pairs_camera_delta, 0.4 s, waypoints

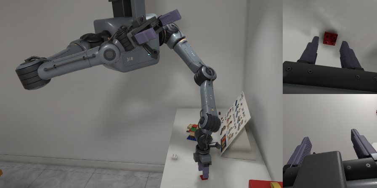R 62 -190 629, 53 1 -85, -67 61 -42, 94. L 320 403 1190, 10 94 34, 13 32 -94, 50. Base. Camera 848, -10 -94 -34

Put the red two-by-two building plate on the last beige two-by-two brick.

R: position x=+0 y=+0 z=+0 | L: position x=+2 y=+23 z=+8 rotation rx=+0.1 ry=+0.9 rz=+0.3 grip=-9 | base forward=+0 left=+0 turn_left=+0.0
